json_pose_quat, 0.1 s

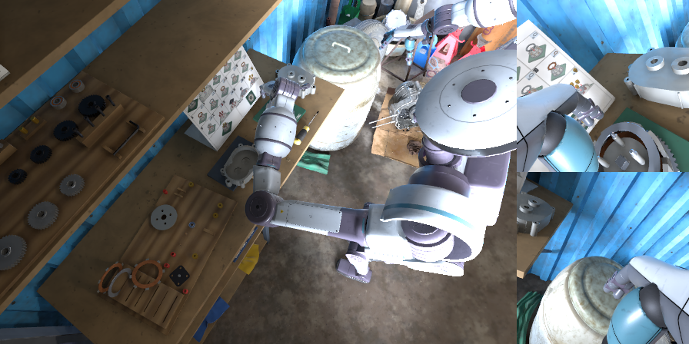R 299 -653 151, 0 0 -100, 94 -35 0, 119, tips 21 -14 152, 30 130 154, 6 130 155. L 703 -225 77, 1 0 -100, -84 55 -1, 119, tips 22 13 152, 33 -130 153, 9 -130 155. Base. Camera 327 560 1185, 23 -37 -90, -89 -45 -5
{"right": {"position": [0.299, -0.653, 0.151], "rotation": [0.000, 0.821, 0.570, -0.003], "gripper": 0.119, "thumb": [0.021, -0.014, 0.152], "index": [0.030, 0.130, 0.154], "middle": [0.006, 0.130, 0.155]}, "left": {"position": [0.703, -0.225, 0.077], "rotation": [0.004, -0.474, 0.880, -0.001], "gripper": 0.119, "thumb": [0.022, 0.013, 0.152], "index": [0.033, -0.130, 0.153], "middle": [0.009, -0.130, 0.155]}, "base": [0.000, 0.000, 0.000]}

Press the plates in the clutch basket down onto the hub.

{"right": {"position": [0.299, -0.654, 0.151]}, "left": {"position": [0.700, -0.225, 0.079], "rotation": [0.003, -0.461, 0.887, -0.001], "thumb": [0.022, 0.014, 0.152], "index": [0.033, -0.130, 0.154]}}
